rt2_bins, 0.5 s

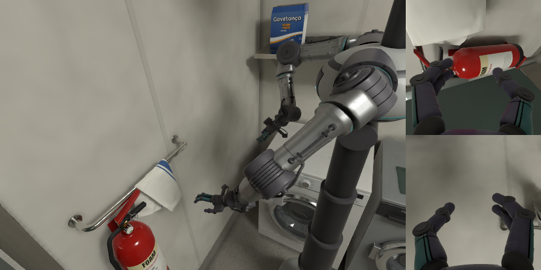R 320 -73 1256, 63 -3 -77, -10 99 -12, 43, tips 0 -27 96, 8 26 97, -8 27 97. L 383 317 1188, 85 22 -48, -47 -12 -88, 45, tips 0 28 96, 8 -28 96, -8 -28 97. Camera 38 680 1803, 53 -65 -54, -82 -56 -13

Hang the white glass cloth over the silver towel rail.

0 128 128 128 128 128 128 125 128 128 128 128 128 128 128 128 128 90 118 139 128 128 128 116 128 128 128 128 128 128 128 128 128
